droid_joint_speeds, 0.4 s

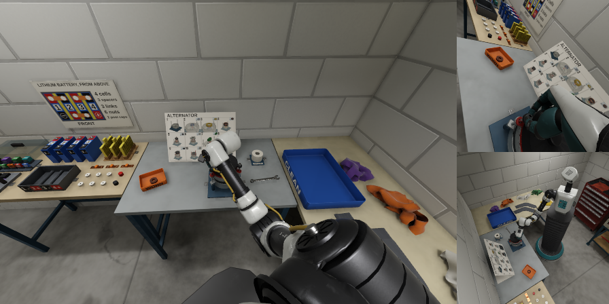R joints 20 16 105 17 -88 2, 522 -305 181, 0 0 -100, 100 5 0, 1, tips 14 35 124, 16 57 125, 6 44 69, -10 40 61, -21 40 55. Torso joints 443. Base. Head -37 41. Camera 59 -56 733, 60 -45 -66, -60 -80 0

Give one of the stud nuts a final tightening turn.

[0.20, -0.62, -0.43, -1.70, -0.22, 1.54, 1.00, 0.000, 0.000, 0.000, 0.000, 0.000, 0.000, 0.000, 0.000, -0.005, 0.000, 0.002, -0.007, -0.002, -0.001, -0.006, 0.000, 0.000, 0.000, 0.000, 0.00, 0.00]
